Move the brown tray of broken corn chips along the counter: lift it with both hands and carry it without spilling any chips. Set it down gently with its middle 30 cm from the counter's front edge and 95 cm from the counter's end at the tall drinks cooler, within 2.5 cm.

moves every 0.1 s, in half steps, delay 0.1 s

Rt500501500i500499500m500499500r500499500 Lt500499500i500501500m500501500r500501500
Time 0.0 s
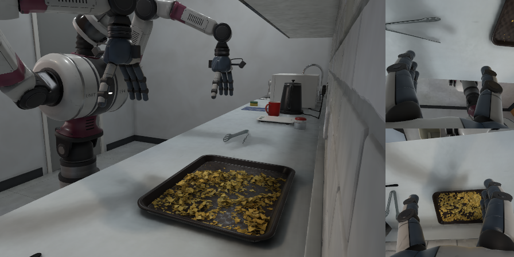C513 R453522438500600500542500591126t500425645i523574647m500574647r477574647e384473400 L528528540500600500458500409126t500576645i523426647m500426647r477426647e454445555

R502502497t500509500i500491500m500491500r500491500 L501502498500504500500t500491500i500509500m500509500r500509500
R505506494t500512500i500488500m500488500r500488500 L502504494500510500500t500488500i500512500m500512500r500512500
R510510487501500498500t500511500i500489500m500489500r500489500 L504508485497522500500t500489500i500511500m500511500r500511500
R517516480502500497500t500509499i500490499m500490499r500490499 L507514478497534500500t500491500i500511500m500511500r500511500
R524520471502500497500t500507499i500489499m500489499r500489499 L510518467496548499500t500493500i500511500m500511500r500511500
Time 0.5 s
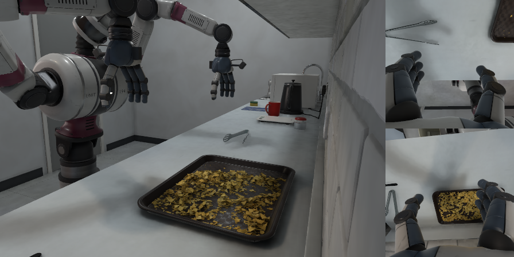C513 R455524435501600501542499591105t500437646i523560647m500560647r477560647e384475399 L528530537500600499445499417106t500563645i523440647m500440647r477440647e456445556

R532524461505500496500t500506500i500489500m500489500r500489500 L513522457494560498500t500494500i500511500m500511500r500511500
R538526456505500496500t500506500i500488500m500488500r500488500 L515522451493570500500t500494500i500511500m500511500r500511500
R543528450504500495500t500507500i500487500m500487500r500487500 L517524445492578497500t500493500i500511500m500511500r500511500
R547528445505500494500t500508500i500488500m500488500r500488500 L519524439491582496500t500492499i500511500m500511500r500511500
R549526442505500494500t500509500i500495500m500495500r500495500 L518524436491586496500t500491499i500510500m500510500r500510500
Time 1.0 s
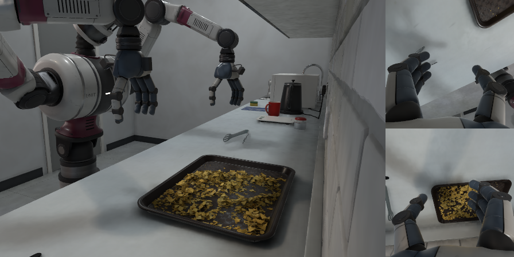C513 R465531424504600505542493591079t500446645i523542646m500542646r477542646e387480396 L532536524499600493406497467081t500554646i523456647m500456647r477456647e466449560

R549526442505502494500t500510499i500495500m500495500r500495500 L519522434490588493500t500490500i500505500m500505500r500505500
R549528442505502494500t500510500 L521522436489590492500t500490500i500504500m500504500r500504500
R549528442505500494500t500511500 L518524436490590490500t500490500
R549528442505500494500t500502500i500498500m500498500r500498500 L518526436490588490500t500499500
R548532443503500492500t500510499i500493499m500493499r500493499 L518528436488588489500t500491499i500507499m500507499r500507499
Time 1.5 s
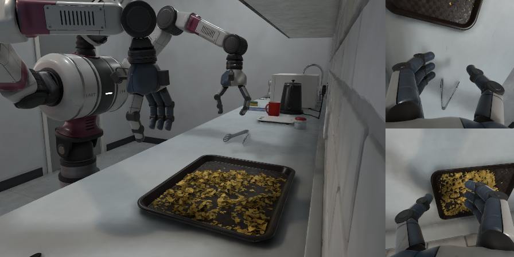C513 R478538408509599511542486590062t500458645i523537647m500537647r477537647e394486395 L537542506498599487411504546062t500543645i523463647m500463647r477463647e479459561

R547536445503500492500t500501500i500499500m500499500r500499500 L519532439490588487500t500499500i500501500m500501500r500501500
R545542447505500494500t500510499i500496500m500496500r500496500 L519536442489588484500t500490498i500505499m500505499r500505499
R544546448505502494500t500501500i500503500m500503500r500503500 L518540443489588484500t500499500i500497500m500497500r500497500
R541552453505502494500 L515546446489586484500t500499500
R537558458505500494500t500498500i500503500m500503500r500503500 L515550451489584482500
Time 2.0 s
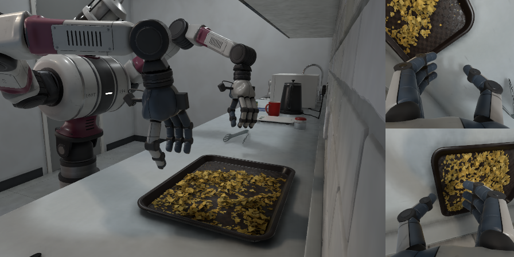C513 R490549394514598516542480589055t500463645i523535646m500535646r477535646e403493395 L542552491497598480472518594055t500538645i523465646m500465646r477465646e490473557

R532562461504500495500t500498500 L513552457489578482500
R528562466502500494500 L510554463490570483500
R522558474502500494500 L509552472491560486500
R517552480 L507546478492552487500
R512540487502500497500 L504534485494538491500
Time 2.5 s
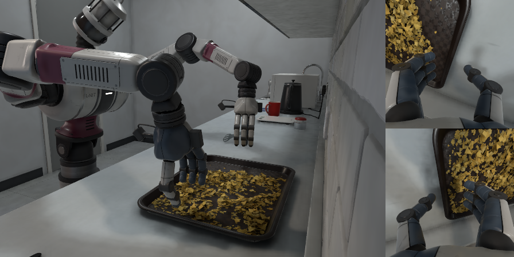C513 R497565386518597519541475588057t500462645i523537646m500537646r477537646e410502395 L544565482496597474533526591057t500538645i523463646m500463646r477463646e497486554

R509528492 L502524491498524493500
R504514495 L501514496498512496500
hold
hold
L500500500500500500500
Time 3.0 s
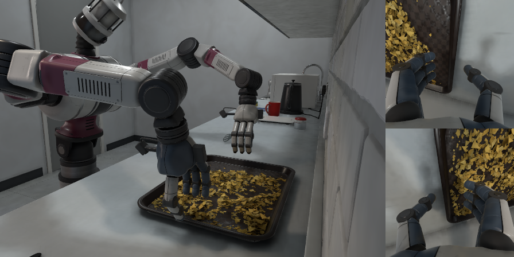C513 R498568385519596520540474588057t500462645i523537646m500537646r477537646e411505396 L545569481496596473544526586057t500538645i523463646m500463646r477463646e498489554

hold
R500502500t500505500i500495500m500495500r500495500 L500502500t500495500i500505500m500505500r500505500
R500506500t500512500i500488500m500488500r500488500 L500506500t500488500i500512500m500512500r500512500
R501510498 L500510497t500488500i500512500m500512500r500512500
R500512497t500502500i500499500m500499500r500499500 L500512497t500498500i500501500m500501500r500501500
R500512497t500508498i500497499m500497499r500497499 L501512498t500492498i500504499m500504499r500504499
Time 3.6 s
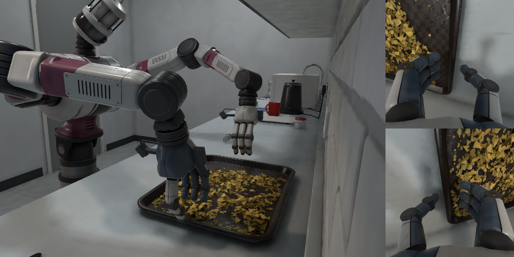C513 R498570385519596520540474588039t500471645i523527646m500527646r477527646e411506396 L545570480496596473544526586038t500529645i523473647m500473647r477473647e498490554

R498512499t500504500i500496500m500496500r500496500 L500512500t500496500i500504500m500504500r500504500
R500512500t500507499i500496500m500496500r500496500 L500510500t500491498i500505499m500505499r500505499
R501512498t500514496i500492499m500492499r500492499 L500512500t500485495i500508498m500508498r500508498
R501512498t500501500i500498500m500498500r500498500 L501512498t500499500i500501500m500501500r500501500
R500512500t500505499i500497499m500497499r500497499 L500512500t500496499i500502500m500502500r500502500
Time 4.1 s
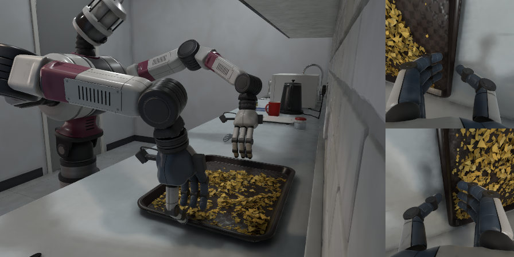C513 R498573385519596520540474588023t500481643i523522646m500522646r477522646e411507395 L545573480496596473544526586022t500518642i523479645m500479645r477479645e498491553

R500512500t500495502i500501501m500501501r500501501 L500512500t500507503i500498502m500498502r500498502
R500512500t500496502 L500512500t500505502i500499501m500499501r500499501
R500512500 L500512500
R500510500 L500510500
R500508500 L500508500
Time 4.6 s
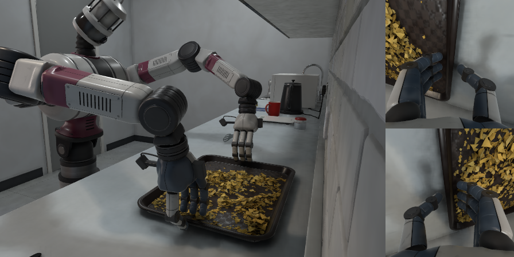C513 R498576385519596520540474588029t500476645i523523647m500523647r477523647e412508395 L545576480496596473544526586029t500524645i523477647m500477647r477477647e499493553

R500508500 L500508500
R500510500 L500508500
R500510500 L500508500
R500508500 L500508500
R500500500t500499500 L500498500
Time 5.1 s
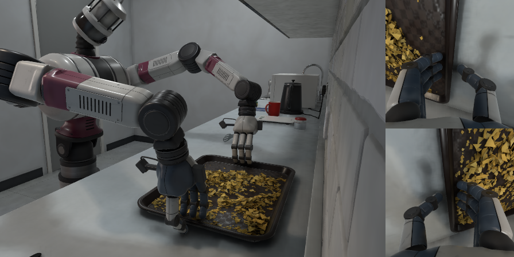C513 R498578385519596519540475588029t500477645i523523647m500523647r477523647e412509395 L545578480496596473544526586029t500524645i523477647m500477647r477477647e499494552

hold
Rt500498500
hold
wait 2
R502500504t500504500i500495500m500495500r500495500 L498498496
R502498507 L498498493t500495498i500503499m500503499r500503499
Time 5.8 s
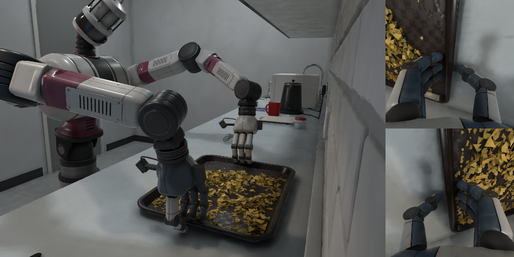C513 R498578385519596520540474588029t500476645i523522647m500522647r477522647e412509395 L545578480496596473544526586029t500524645i523477647m500477647r477477647e499493552

R504498508i500495500m500495500r500495500 L496498492t500497500i500503500m500503500r500503500
R504498508t500504500i500495500m500495500r500495500 L496500492t500496500i500505500m500505500r500505500
Rt500504500i500495500m500495500r500495500 Lt500497501
Rt500499500i500495500m500495500r500495500 Lt500502500i500504500m500504500r500504500
Ri500495500m500495500r500495500 Lt500501500i500505500m500505500r500505500
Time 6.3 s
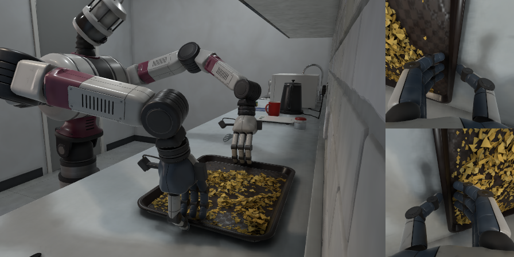C513 R499578386519596519540474588018t500479645i523514647m500514647r477514647e412509395 L544577478496596473544526586022t500522645i523482646m500482646r477482646e499494551

Ri500495500m500495500r500495500
Rt500501500i500495500m500495500r500495500 Li500505500m500505500r500505500
Rt500501500i500495500m500495500r500495500 Li500505500m500505500r500505500
Ri500494500m500494500r500494500 Li500505500m500505500r500505500
Rt500503499i500499499m500499499r500499499 Li500505500m500505500r500505500
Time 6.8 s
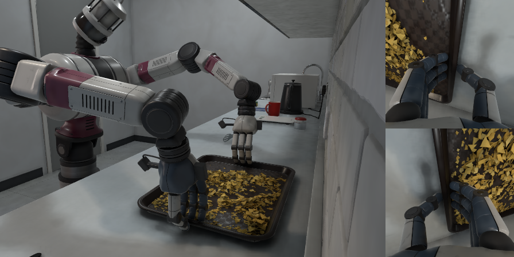C513 R499577386519596520540474588013t500477645i523507647m500507647r477507647e412509396 L544577478496596473544526586016t500523645i523489647m500489647r477489647e499494551

Rt500510497i500496498m500496498r500496498 Li500505500m500505500r500505500
Rt500519493i500493496m500493496r500493496 Li500505500m500505500r500505500
Rt500524489i500490495m500490495r500490495 Lt500498500i500501500m500501500r500501500
R502500501i500489495 Lt500491497i500503498m500503498r500503498
Rt500523490i500488495m500490496r500491496 Lt500482493i500507496m500506496r500506496
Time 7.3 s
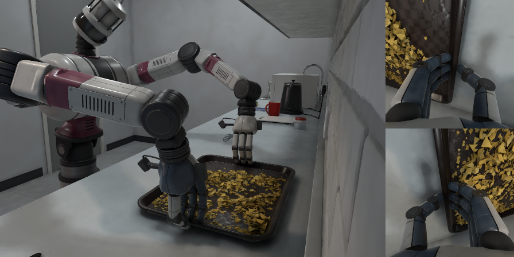C513 R499578386519596520540474588006t500481644i523506645m500505645r477504645e412509396 L544577478496596473544526586011t500522645i523493646m500494646r477494646e499494551

Rt500522490m500490496 Lt500476490i500510495m500510495r500510495
R499492502i500489495 L498494499i500510495
R500486503 L498486499i500511495m500509496
R501476506 L500476503
R502470511 L500468507m500509496
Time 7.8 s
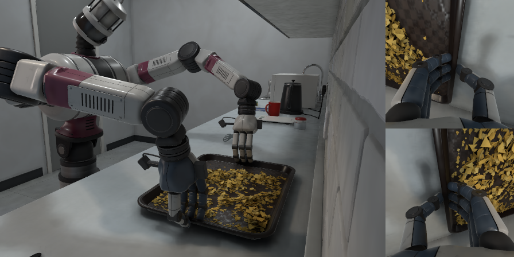C513 R499576387519596520540474588006t500481644i523505645m500504645r477503645e412508396 L544576479496596473544526586006t500520644i523494645m500496645r477497644e498492552

R501462518 L498462516
R499460524 L499460522
R501464526 L502464524
R502474524 L502472521
R504486515 L500484513
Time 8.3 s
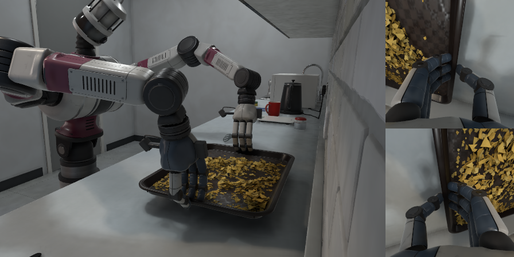C513 R499567392519596520540474588006t500481644i523505645m500504645r477503645e410503396 L545567484496596473544526586006t500520644i523495645m500496645r477497644e498486557

R501494506
hold
hold
hold
R500496517 L496494515
R498494533 L496492532
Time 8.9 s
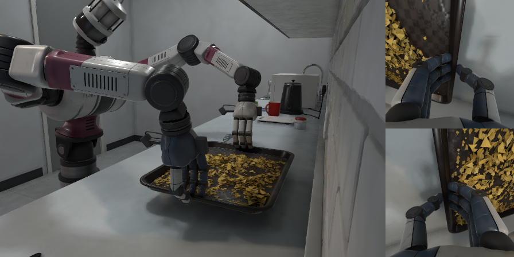C513 R499567393519596520540474588006t500481644i523505645m500504645r477503645e410502396 L544567485496596473544526586006t500520644i523495645m500496645r477497644e498485559

R495486554 L490486553
R488480569 L484482568
R481480586 L476478585
R474482598500498500500 L468480599502498501500
R472490604 L465488606
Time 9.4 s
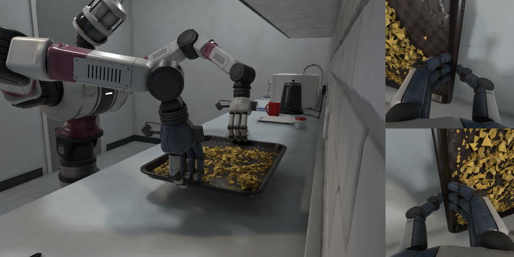C513 R496563409519596520540474588006t500481644i523505645m500504645r477503645e406496395 L541563502496596473544526586006t500520644i523495645m500496645r477497644e495475577

R476500605500498503500 L471500606
R488522599500498503500 L483522600
R503542592 L499542592502500501500
R515552576500498500500 L511550576
R520546563r500493497 L519548562
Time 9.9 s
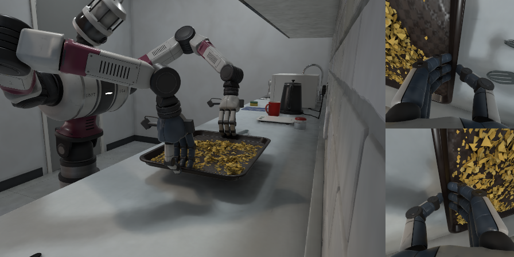C513 R493569435518596520540474588006t500481644i523505645m500504645r477503645e411494399 L537568527496596473543526587006t500520644i523495645m500496645r477497644e493475596

R521536551 L520536550
R520524543 L520524543501500498500
R520512537 L517514538
R518504533 L515506534
R515500534 L514500531
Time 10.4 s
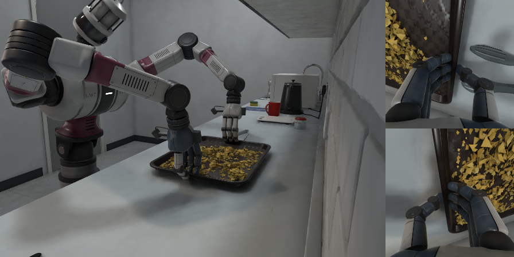C513 R498576447518596520539474588006t500481644i523505645m500504645r477503645e420495404 L542576540496596473543526587006t500520644i523495645m500496645r477497644e494480603

R515500534 L514498531
R516498532 L514498531
R514498531 L513498530
R512498524 L510500523
R508502516 L506502515
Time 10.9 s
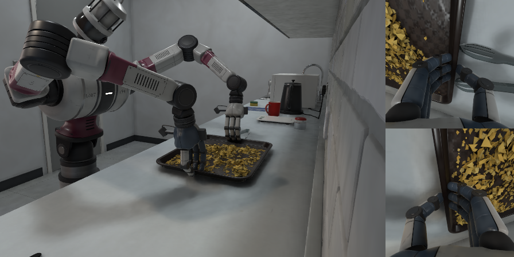C513 R502576455518596520539474588006t500481644i523505645m500504645r477503645e425495408 L545576548496596473542526587006t500520644i523495645m500496645r477497644e494482607

R506504509 L504504508
R505504506 L502504507
R502504504 L502504504
R500504503 L500504500
hold
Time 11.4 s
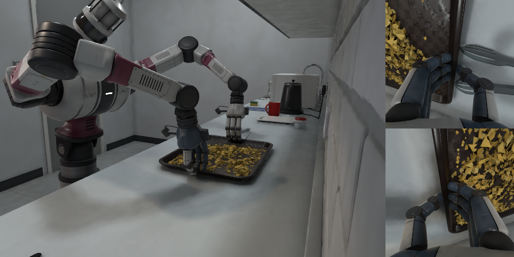C513 R503578457518596521539474588006t500481644i523505645m500504645r477503645e426495409 L547578550496596473543526587006t500520644i523495645m500496645r477497644e494483608

Lt500478490m500508497r500507497
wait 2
R501498498t500512496i500495498m500495498r500497499 L500498500t500488496i500505498m500504499r500504499
R500498497t500499500i500499500m500499500r500499500 Lt500499500i500501500m500500499r500501500
Rt500499500i500501500m500502500r500502500 L500498500t500502500i500499500m500499500r500499500
R499498494t500498500i500503500m500503500r500503500 L500498503t500503500i500497500m500497500r500497500
R498496493t500497500i500504500m500504500r500504500 L502496504t500503500i500496500m500496500r500496500
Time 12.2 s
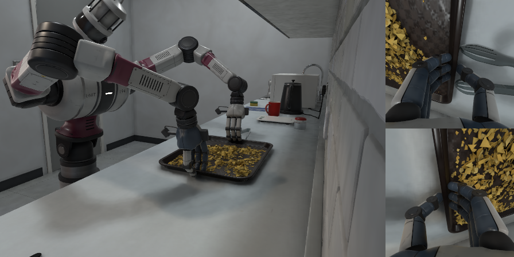C513 R503578457518596520539474588010t500478645i523507646m500506645r477505645e426495409 L547577550496596473543526587011t500522645i523493646m500494645r477495645e494483608

R498494493t500492499i500513500m500513500r500514500 L502496504t500508500i500487500m500487500r500486500
R496494495t500491500i500518500m500517501r500517501 L502494504t500508500i500484500m500484501r500484501
R498492496t500495500i500515501r500516501e495504494 L502492504t500505500m500485501r500484501
R500484497t500499500m500510501 L502484504t500499500i500491501r500490501
R500474497t500499500i500506500m500508500r500508500 L500472503t500501500i500493501m500492501r500491501
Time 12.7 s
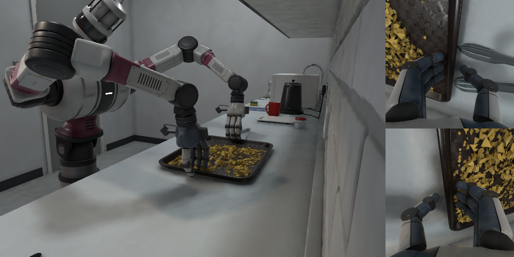C513 R503575456518596520539474588034t500471645i523524646m500523646r477523646e425495408 L547575551496596473543526587034t500529645i523477646m500477646r477478646e493482609

R500456497t500495500i500509500m500510500r500510500 L500454503t500505500i500490500m500490500r500489500e489488512
R497440500t500497500i500505500m500506500r500506500 L498440503t500503500i500495500m500494500r500494500
R489422504t500490500i500511500m500511500r500511500 L491422506t500510500i500489500m500489500r500489500
R475412506m500508500 L479412514
R456414509 L462414527
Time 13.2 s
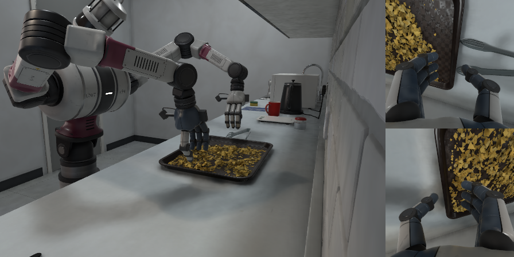C513 R500559456518596520539474588054t500464645i523535646m500535647r477535646e420487408 L545558553497596473543526587053t500536645i523465647m500465647r477465646e487475613

R440424513 L451426538
R433440512 L447442543
R434456511 L450456543
R447470507 L459470534e466510552
R464482505 L471482526e486540555
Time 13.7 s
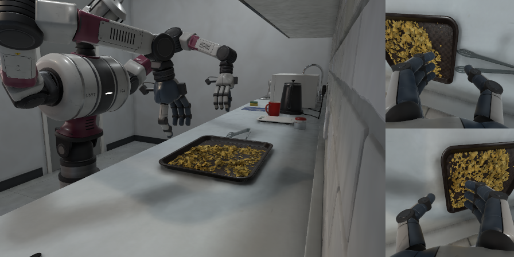C513 R484544459519596520539474588060t500461645i523538646m500538646r477538646e407479404 L533544563497596473543526587059t500539645i523462647m500462647r477462646e474471627

R483492502 L488492513e500538537
hold
L500500500
hold
R500500500
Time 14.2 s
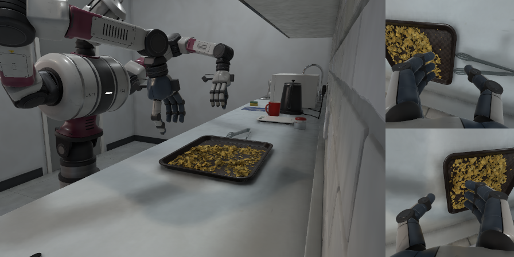C513 R482543459518596520539474588060t500460645i523538646m500538646r477538646e406478404 L531543564496596473543526587059t500539645i523462647m500462647r477462646e474476632

hold
hold
hold
hold
hold
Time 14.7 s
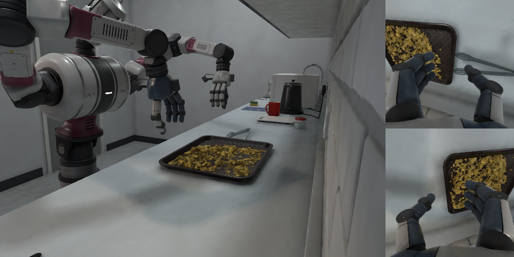C513 R482543459518596520539474588060t500460645i523538646m500538646r477538646e405478404 L531543565496596473543526587059t500539645i523462647m500462647r477462646e474476632

hold
hold
hold
hold
hold
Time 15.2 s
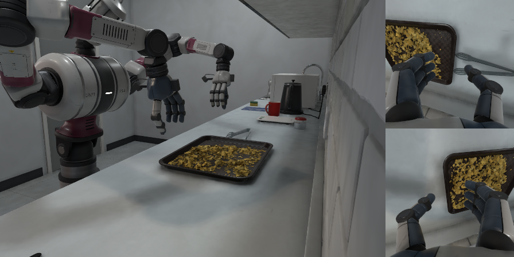C513 R482543459518596520539474588060t500460645i523538646m500538646r477538646e405478404 L531543564496596473543526587059t500539645i523462647m500462647r477462646e474476632

done
